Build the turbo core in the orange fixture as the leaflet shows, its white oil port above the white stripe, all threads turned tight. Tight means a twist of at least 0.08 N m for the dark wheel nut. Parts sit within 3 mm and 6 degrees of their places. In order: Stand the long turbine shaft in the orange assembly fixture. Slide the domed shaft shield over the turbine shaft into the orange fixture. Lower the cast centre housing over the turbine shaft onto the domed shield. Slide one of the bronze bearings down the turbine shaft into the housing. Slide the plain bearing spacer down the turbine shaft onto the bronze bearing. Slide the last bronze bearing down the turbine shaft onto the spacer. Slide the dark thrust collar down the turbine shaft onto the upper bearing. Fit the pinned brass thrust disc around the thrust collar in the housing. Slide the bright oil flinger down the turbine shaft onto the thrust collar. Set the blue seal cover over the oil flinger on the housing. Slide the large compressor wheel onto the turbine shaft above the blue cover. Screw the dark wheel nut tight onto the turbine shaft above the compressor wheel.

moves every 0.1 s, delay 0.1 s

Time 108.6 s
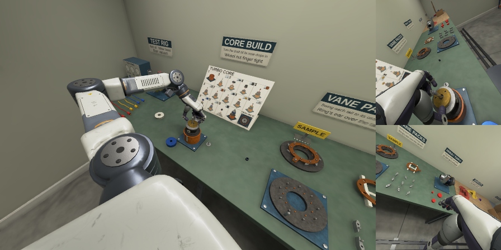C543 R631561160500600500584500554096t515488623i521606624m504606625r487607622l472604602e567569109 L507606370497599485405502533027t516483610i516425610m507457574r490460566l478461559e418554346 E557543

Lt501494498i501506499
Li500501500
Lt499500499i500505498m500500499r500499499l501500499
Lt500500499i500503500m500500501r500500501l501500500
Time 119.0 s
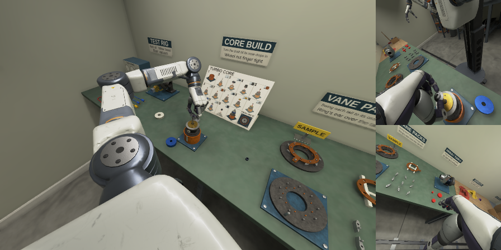C543 R631561160500600500584500554096t515488623i521606624m504606625r487607622l472604602e566569109 L506597369483598490449499586012t517475607i518439608m507456568r490459560l479460555e436553357 E557543

L500509500
L500510500
L500516500i500503500
L500522500
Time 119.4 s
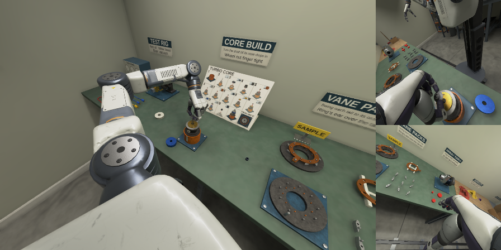C543 R631561160500600500584500554096t515488623i521606624m504606625r487607622l472604602e566569109 L506600369483598490449499586012t517475607i518439608m507456568r490459560l479460555e435554357 E557543

L500522501
L500518501
L500512500
L500507500
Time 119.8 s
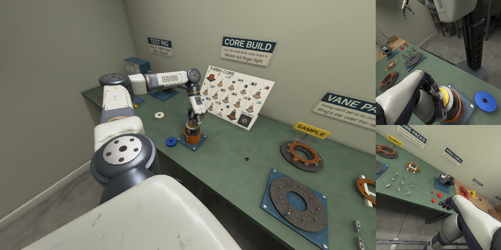C543 R631561160500600500584500554096t515488623i521606624m504606625r487607622l472604602e567569109 L506609369483598490449499586012t517475607i518439609m507456568r490459560l479460555e436554357 E557543

hold
hold
hold
Li501502499
Lt500499500i500501500
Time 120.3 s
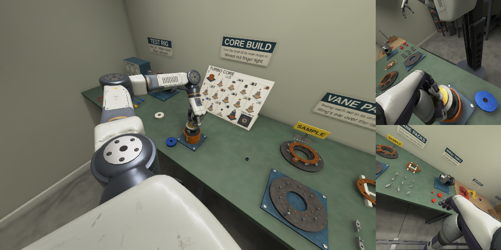C543 R631561160500600500584500554096t515488623i521606624m504606625r487607622l472604602e567569109 L506610369483598490449499586012t517475607i518439609m507456568r490459560l479460555e436555357 E557543

Lt500502500i500498500
Lt499505500i499495500
Lt499508500i498487499m500500502r500500501l500500501
Lt500503500i499490499m500500504r500500502l500501502
